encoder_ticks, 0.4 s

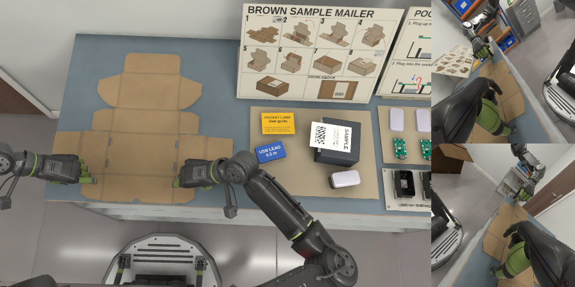R joints 28 57 -41 117 92 -65 -50, 347 -155 52, 0 12 -99, 2 99 12, 49, tips 15 3 124, 15 89 124, 6 43 74, -10 40 66, -22 39 59. L joints 42 62 -59 115 100 -57 -54, 351 159 54, 0 -13 -99, 1 99 -13, 48, tips 15 -1 124, 15 -85 119, 6 -43 74, -10 -40 66, -21 -39 60. Torso joints 416. Base. Camera 164 -228 1014, 31 1 -95, 3 -100 0
2362,2691,1576,3380,3091,1312,1483,49,15,3,124,15,89,124,6,43,74,-10,40,66,-22,39,59,2523,2754,1374,3359,3187,1405,1430,48,15,-1,124,15,-85,119,6,-43,74,-10,-40,66,-21,-39,60,416,0,0,2048

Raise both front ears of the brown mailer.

2319,2666,1552,3333,3057,1352,1428,31,16,14,108,15,78,107,6,43,75,-10,40,66,-21,39,59,2476,2725,1354,3310,3158,1443,1380,28,17,-17,113,17,-76,107,6,-43,74,-10,-40,66,-21,-39,60,416,0,0,2048
